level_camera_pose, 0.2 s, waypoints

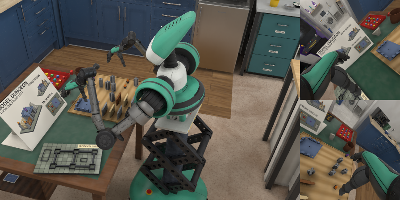R -178 1019 1647, 0 100 0, -91 0 41, 96, tips 15 -12 123, 21 106 124, 4 106 125, -13 107 122, -28 104 102. L -352 987 1241, 0 100 0, 91 0 -41, 96, tips 15 12 123, 21 -106 124, 4 -106 125, -13 -107 122, -28 -104 102. Base. Camera 1255, 2 62 78, 100 -4 0
R455755662500600500409500541096t500500500i500500500m500500500r500500500l500500500 L412747560500600500591500459096t500500500i500500500m500500500r500500500l500500500 B500500500

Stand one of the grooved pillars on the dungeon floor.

R456755663500600500409500541096 L413747561500600500591500459096 B497429500
